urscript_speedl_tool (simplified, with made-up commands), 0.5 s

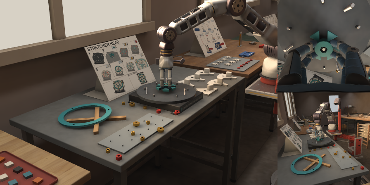R 128 501 1503, 0 100 0, -11 0 -99, 32, tips 19 -24 146, 18 24 146, -18 24 146, -18 -24 146. Base. Camera 584, -1 34 94, 100 2 0

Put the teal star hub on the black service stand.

speedl(in_tool([-0.001, -0.001, 0.024, 0.00, 0.00, 0.00]), a=5)
rq_move(220)
set_thumb([0.000, 0.000, 0.000])
set_index([0.000, 0.000, 0.000])
set_middle([0.000, 0.000, 0.000])
set_ring([0.000, 0.000, 0.000])
set_base([0.000, 0.000, 0.000])
